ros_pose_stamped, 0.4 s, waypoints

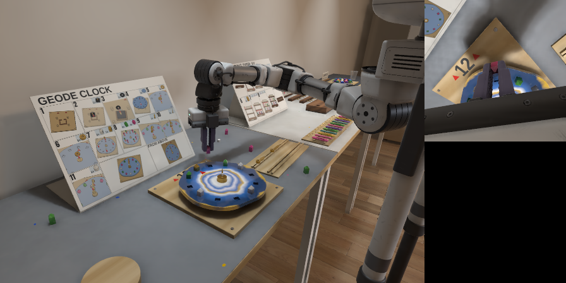R 591 290 86, 1 0 -100, -33 -94 0, 11. Base. Camera -14 777 426, 71 -59 -38, -64 -77 1
pose: {position: {x: 0.5914, y: 0.2905, z: 0.0865}, orientation: {x: -0.986, y: 0.168, z: -0.007, w: 0.001}}
gripper: {position: 0.0107}
base: {forward: 0.0000, left: 0.0000, turn_left: 0.000}

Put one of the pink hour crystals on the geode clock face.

pose: {position: {x: 0.5536, y: 0.3127, z: 0.0776}, orientation: {x: -0.988, y: 0.155, z: -0.005, w: -0.002}}
gripper: {position: 0.0000}
base: {forward: -0.0001, left: 0.0000, turn_left: 0.000}
